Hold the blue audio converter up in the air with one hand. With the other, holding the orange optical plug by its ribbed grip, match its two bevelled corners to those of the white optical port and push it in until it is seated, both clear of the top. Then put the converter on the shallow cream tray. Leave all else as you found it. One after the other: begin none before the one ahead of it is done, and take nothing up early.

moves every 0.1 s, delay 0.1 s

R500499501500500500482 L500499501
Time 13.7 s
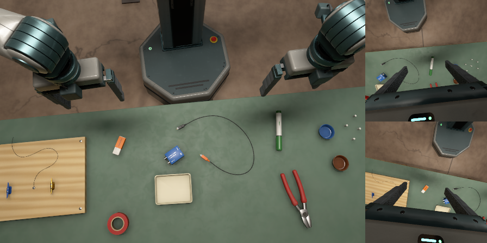C576 R442660303500600500599500516128e369605345 L569662313500600500599500516128e635614363

R504503499502502499500
R510508496506506498480
R518515491511510496500
R524520487514514494482
R528524485516516493500
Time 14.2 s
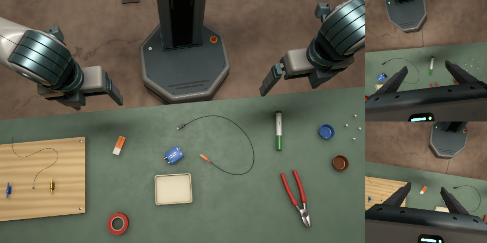C576 R445663301503600507599497510087e371606342 L569662313500600500599500516128e635614363

R530525484517518492491
R530525484518518492500
R530525483518518492491
R531525483518518492500
R531525483518518492495
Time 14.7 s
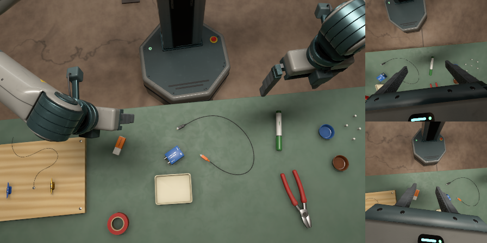C576 R456672295516594528598488484065e380613333 L569662313500600500599500516128e635614363

R531524483518518492500e529522478
R531524482518518492500e530523479
R531524482517518493500e530526480
R532524481517518493500e531530481
R532523481517518493500
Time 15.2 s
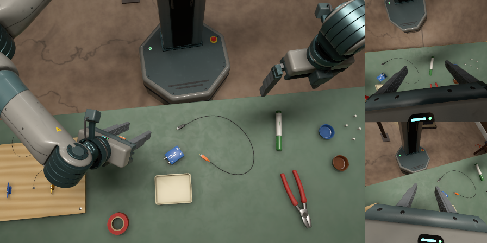C576 R468682287534583545590486458060e391621325 L569662313500600500599500516128e635614363

R532523480518518492500
R531523480518518492500
R531524480518519492500
R531525480518519492500
R531525480518519492500
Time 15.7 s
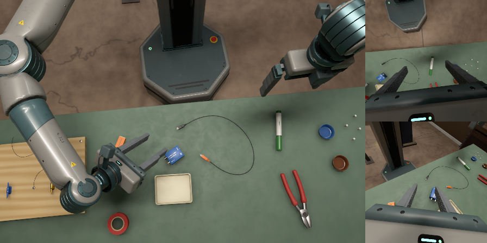C576 R480691279553566553576491435060e403634319 L569662313500600500599500516128e635614363

R529525481516517493500
R525525484513514494500
R518520489509510496500
hold
R504505498502503499500
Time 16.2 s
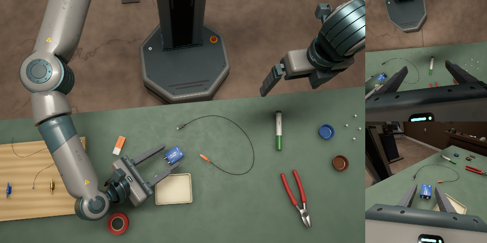C576 R490701273568551553561499421060e415648316 L569662313500600500599500516128e635614363

L500499502
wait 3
R500499502
R500500502
R502503504
R504508505
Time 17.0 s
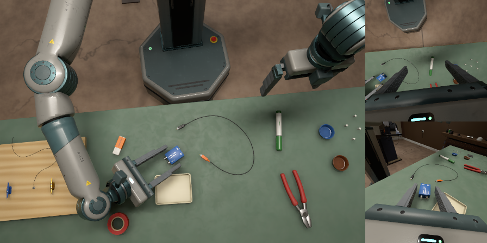C576 R491702272569550552560500420060e416649316 L569662313500600500599500516128e635614363

R506513507501501499500
R506516508
R506515507
R504510505
R502506504
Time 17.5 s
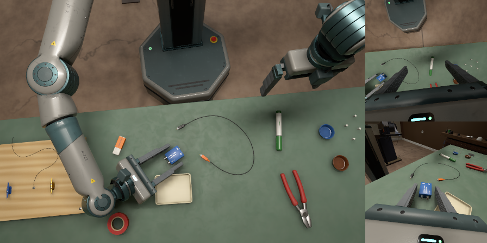C576 R492707274570549552559500420060e416653317 L569662313500600500599500516128e635614363

hold
hold
hold
R500499501500500500460
R500499501500500500460
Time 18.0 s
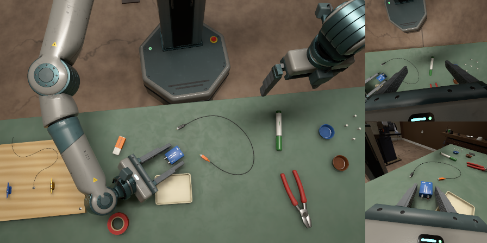C576 R493708274570549552559500420060e416654317 L569662313500600500599500516128e635614363

R500499501500500500460
R500499502500500500490
R500496502500500500490
R500486502500500500490
R500475499500502500500 L498501499500499500474
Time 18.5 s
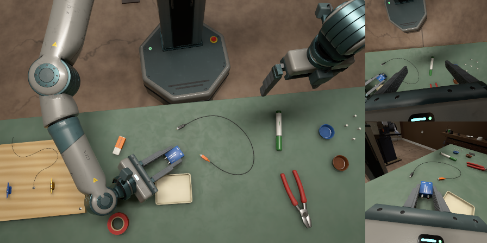C576 R493708274570549552559500420039e416654317 L569662313500600500599500516128e635614363

R501468493500508498500e483485502 L489507493503495502500e490494491
R501467486500515495500e473488506 L478516484506491504460e481497483
R501473480501521493500 L467524475510486506474e470504473
R501480477501524492500 L459531468512483507469
R501485475501525491500 L455535465513481508500
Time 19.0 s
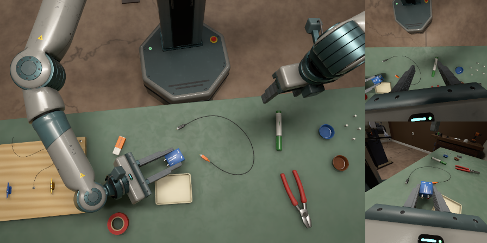C576 R494698270579546541547498412039e408649319 L563667308496600507597502526062e631613360

R501487475501525491500 L453535463513480509481
R501488475501525491500 L453535463513480509500
R501488475501525492500 L452535463513479509500
R500488475501525492500 L452535463513479509500
R499488476501524492500 L452536462513479509500
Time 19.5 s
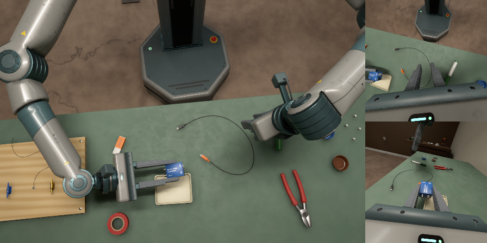C576 R494694260592536513515496401039e394652325 L545681293481595523586505551030e614623346

R499489479501522493500 L452536462513480509500
R499492483501518494500 L453535462513480509500
L455534464512481508500
R500496495 L459532466511482507500
L465530472509485506500
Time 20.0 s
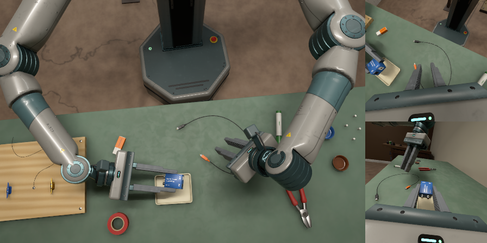C576 R494691252595529490490498401039e385654330 L527695278463587532569503573030e590635335

L472528478507488505500
L482521487504492504500
hold
hold
L500500502499499500500
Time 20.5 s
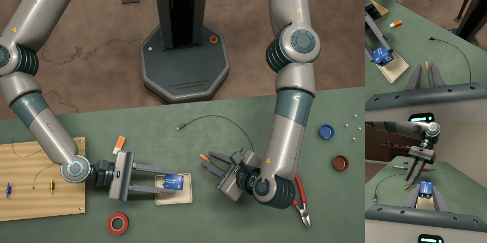C576 R494691252595528489489498401039e385654331 L518704270453582534559500581030e566642332

hold
hold
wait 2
L501499504
R501498502
R501498503
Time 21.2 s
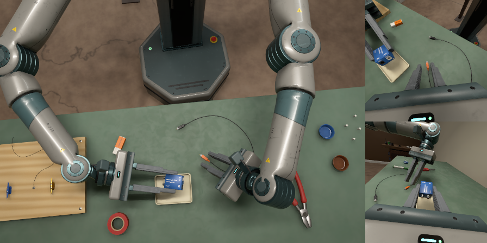C576 R494691252595528489489498401039e385654331 L518704270453582533558500581030e566642332

hold
hold
R501498502
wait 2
L500502506
L499506507
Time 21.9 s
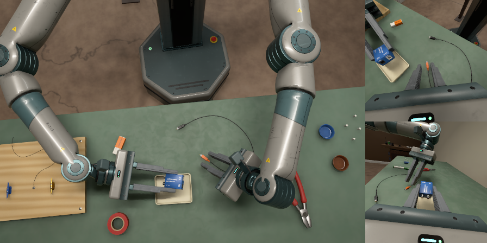C576 R494690252595528489489498401039e385654331 L518704270453582533558500581030e566642332

L498511509
L497513509500499500500
L498513508
L499510506
L499506505500500500500
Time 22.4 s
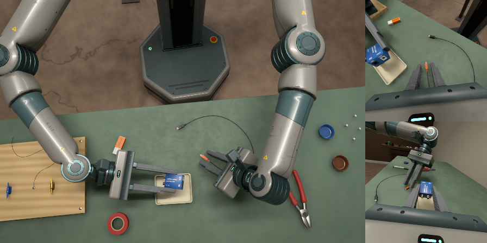C576 R494690252595528489489498401039e385654331 L517708272453582533558500582030e570645332

hold
hold
hold
L501499503500500500470
hold
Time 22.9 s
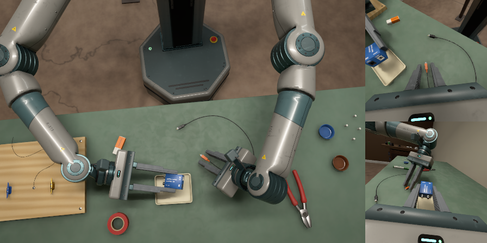C576 R494690252595528489489498401039e385654331 L516710272453582533558500582030e570646332

hold
hold
L501497503
L501488503
L500477502500499501500
L495463500500495502500
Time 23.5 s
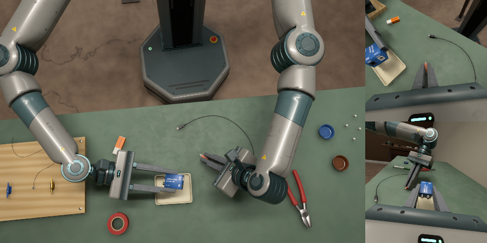C576 R494690252595528489489498401039e385654331 L516709272453582533558500582008e570646332

L490453498501491504500
L484449494502486507500
L479448491503483509500
L476450489503480510500
L475451488503479510500
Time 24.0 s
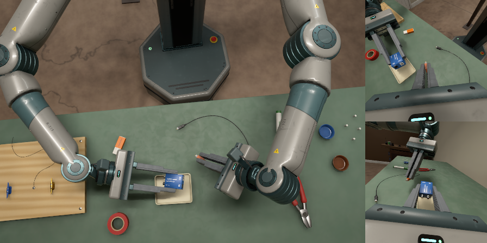C576 R494690252595528489489498401039e385654331 L511692269444578527545501589008e576639332

L475452488502478511500e521489502
L476453488502479511500
L479458490502481510500
L483466492502485508500
L489477495501490505500
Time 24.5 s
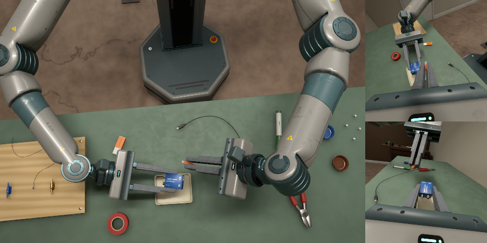C576 R494690252595528489489498401039e385654331 L502675264429570512519503598008e584635334

hold
hold
L500497501500499501500
hold
hold
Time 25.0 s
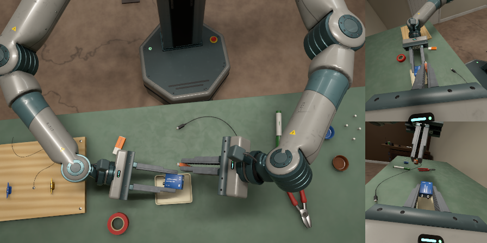C576 R494690252595528489489498401039e385654331 L499670263426567508512502599008e587634334

hold
hold
L501498503
L502498504
hold
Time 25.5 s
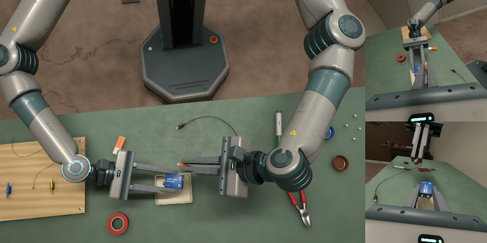C576 R494690252595528489489498401039e385654331 L499670263426567508512502599008e587634334

hold
hold
hold
R500498501500498504500 L509512497500497496500
R500497501500495509500 L518526492500493492500
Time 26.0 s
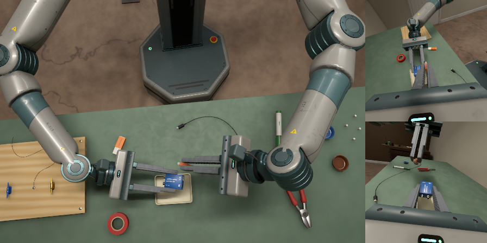C576 R494690252595528489489498401039e385654331 L500670263426567508512502599008e587634335

R499495501500492515500e518467481 L529542486500488488500
R498494501501490519500 L533550483499486486500
R496494501501490519500 L520544484499487487500
R495495501501492517500 L501532488499491490500
R496496501 L489517493
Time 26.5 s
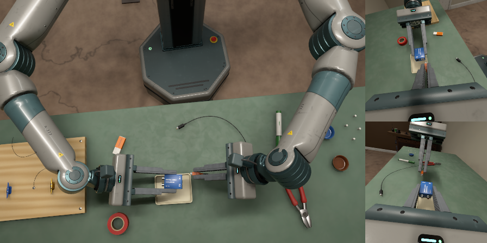C576 R493689252589546499501497400039e390643326 L509686257436577498498501600008e591636336

R497497501500497506500 L485507497
L489502500500498498500
L493499501
hold
hold
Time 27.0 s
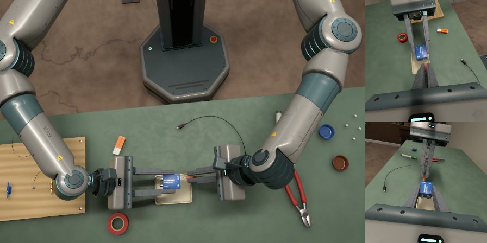C576 R492689252585553503505498400039e393638324 L504689256440580495494502600008e586636334

hold
hold
hold
hold
hold
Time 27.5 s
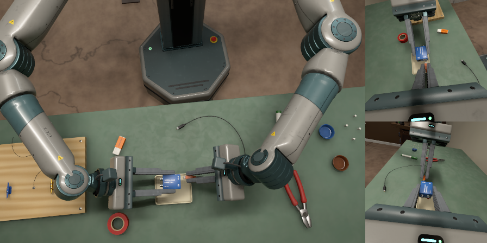C576 R492689252585553503505498400039e393638324 L504689256440580495494502600008e585636334

L499499501499501501500
L497499501
L496499501
L496499502
L496499502
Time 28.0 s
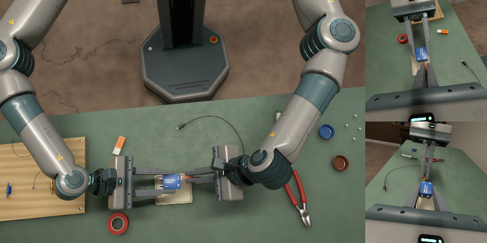C576 R492689252585553503505498400039e393638324 L503689255439579495495502600008e585636334

L497499502
L496498502
L495498501500500501500
L493498501500500502500
L491498502
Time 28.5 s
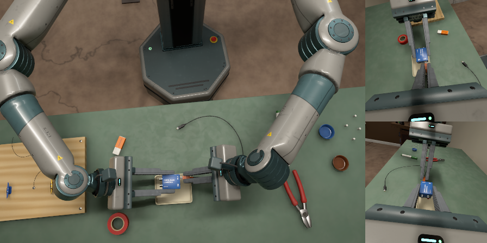C576 R492689252585553503505498400039e393638324 L501689255440580495495502600008e584636334

L489498502499500503500
L488498502
L486498502
L486498502
L487498503
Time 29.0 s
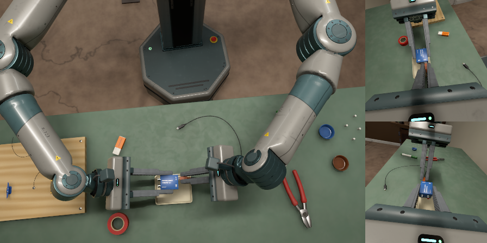C576 R490689252585553503505498400039e392638324 L499689255439579495495503600008e583636334

hold
L492498503
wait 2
L497498503
L502498503500500501500
L507498503500500500500
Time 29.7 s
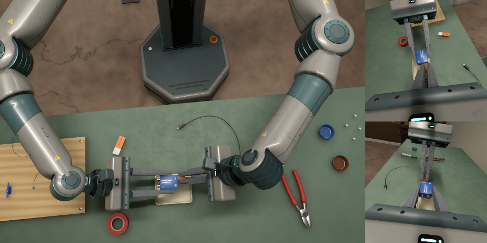C576 R490689252585553503505498400039e392638324 L498689255439579495495503600008e582636333

L509499503
L508499503
L506499502
hold
hold
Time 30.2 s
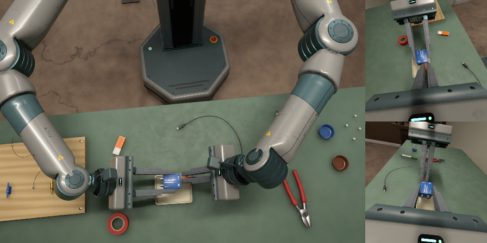C576 R493689252585552503505498400039e393638324 L500689255439579495495503600008e584636334

hold
L501499502500500499516
L501497502
L504491502
L508482503
L514473503
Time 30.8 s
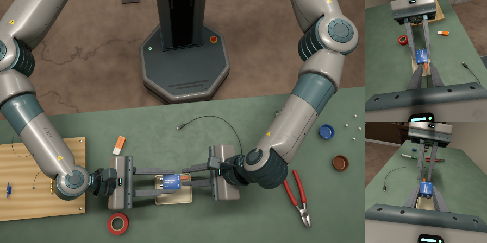C576 R492689252585553503505498400039e393638324 L501688255439579495495503600024e584636334

R501500501 L518466504500500500536
R500508497501500499500 L519466506
R499517492501499498500 L515469508
R497527488502499497500 L510478507
R497531487501499497500 L506487504
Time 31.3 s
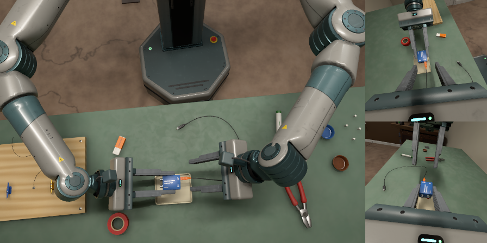C576 R492691251585552503505498400039e394640323 L506677257440580495495503600060e589630335

R498531491501499498500
R499525495
R500516499
hold
hold
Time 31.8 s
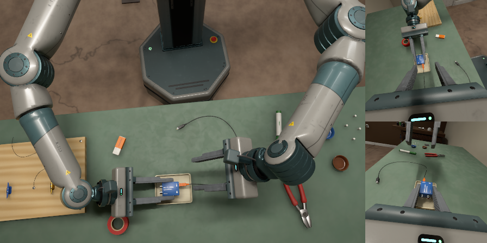C576 R491702247587549505506500400039e401649321 L507674257440580495495502600060e590628335

hold
hold
R501502502
R501505502
R501509502
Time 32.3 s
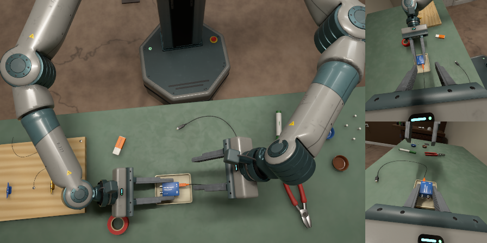C576 R491703247587550505506500400039e401649321 L508674257440580495495502600060e590628335

R501511501
R501510501
R501508501
R501505502
R501503502500500500515
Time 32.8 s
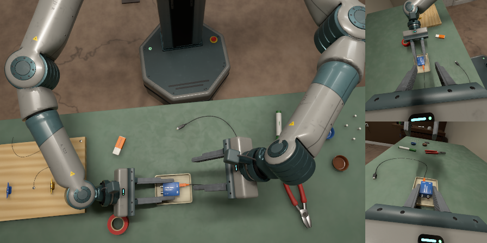C576 R491707247587549505506500400039e402652321 L507674257440580495495502600060e590628335

hold
hold
hold
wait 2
R499491502
R497482502
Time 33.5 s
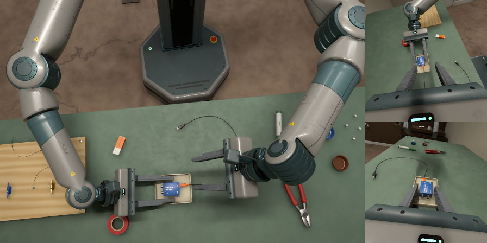C576 R491708247587549506506500400054e403652321 L507674257440580495495502600060e590628335

R493470501
R489461501500500500536e492479500
R483454500e489474502
R479450501 L501499502
R478454500
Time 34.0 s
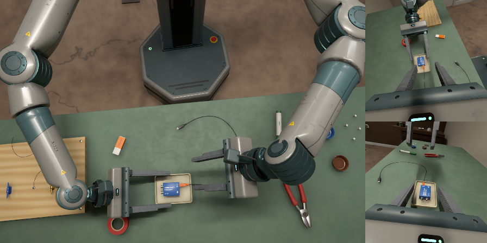C576 R488698247587549505506500400091e399646322 L507674257440580495495502600060e590628335

R482462501
R488475501
hold
hold
R500497502
